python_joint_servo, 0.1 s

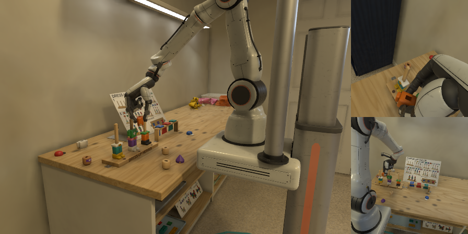R joints 9 6 122 -120 -57 128, 508 73 190, -27 19 -95, 81 58 -12, 10, tips 22 45 177, 22 88 178, 10 64 89, -15 61 80, -31 59 72. Torso joints 491. Base. Camera -113 870 415, 47 -86 -21, -88 -48 0
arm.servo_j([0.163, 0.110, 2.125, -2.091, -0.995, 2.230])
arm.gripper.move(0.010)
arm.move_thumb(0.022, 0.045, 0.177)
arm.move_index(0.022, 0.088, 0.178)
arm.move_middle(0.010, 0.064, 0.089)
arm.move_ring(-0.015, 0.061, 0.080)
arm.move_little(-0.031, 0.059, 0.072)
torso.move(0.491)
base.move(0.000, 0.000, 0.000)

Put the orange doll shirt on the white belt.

arm.servo_j([0.045, 0.027, 2.168, -2.168, -0.745, 2.477])
arm.gripper.move(0.000)
arm.move_thumb(0.023, 0.057, 0.173)
arm.move_index(0.024, 0.077, 0.175)
arm.move_ring(-0.015, 0.060, 0.079)
arm.move_little(-0.030, 0.058, 0.073)
